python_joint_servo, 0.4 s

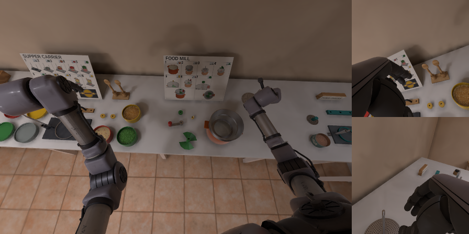R joints 3 37 84 -11 -75 116, 457 -652 196, 41 -20 -89, -24 -97 10, 26, tips 15 27 124, 22 68 126, 5 68 126, -11 40 66, -27 38 60. L joints 42 -6 102 -7 -106 -1, 601 236 412, 0 0 -100, -100 0 0, 96, tips 15 12 123, 26 -105 124, 5 -106 125, -16 -106 122, -40 -102 103. Torso joints 731. Base. Camera 215 -21 880, 38 -14 -92, -35 -94 0
right.servo_j([0.048, 0.650, 1.466, -0.198, -1.314, 2.018])
right.gripper.move(0.026)
right.move_thumb(0.015, 0.027, 0.124)
right.move_index(0.022, 0.068, 0.126)
right.move_middle(0.005, 0.068, 0.126)
right.move_ring(-0.011, 0.040, 0.066)
right.move_little(-0.027, 0.038, 0.060)
left.servo_j([0.727, -0.112, 1.778, -0.118, -1.857, -0.024])
left.gripper.move(0.096)
left.move_thumb(0.015, 0.012, 0.123)
left.move_index(0.026, -0.105, 0.124)
left.move_middle(0.005, -0.106, 0.125)
left.move_ring(-0.016, -0.106, 0.122)
left.move_little(-0.040, -0.102, 0.103)
torso.move(0.731)
base.move(0.000, 0.000, 0.000)

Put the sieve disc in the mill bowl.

right.servo_j([0.318, 0.589, 1.041, -0.211, -1.177, 2.061])
right.move_ring(-0.011, 0.041, 0.065)
left.servo_j([0.728, -0.112, 1.777, -0.116, -1.858, -0.024])
